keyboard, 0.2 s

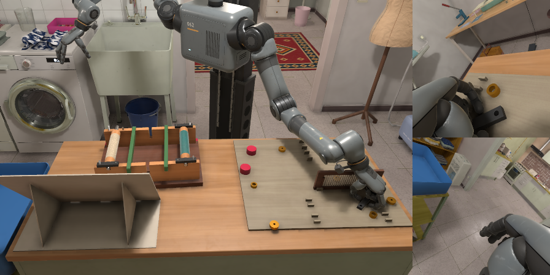R -591 615 1427, 0 100 0, -89 0 -46, 96, tips 17 -13 122, 29 106 123, 6 107 125, -18 107 121. L 538 832 761, 1 100 0, -82 1 57, 14, tips 17 -25 107, 26 -67 109, 6 -44 75, -13 -40 67. Base. Camera 839, 1 60 80, 100 -1 0

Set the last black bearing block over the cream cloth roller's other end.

L> x6
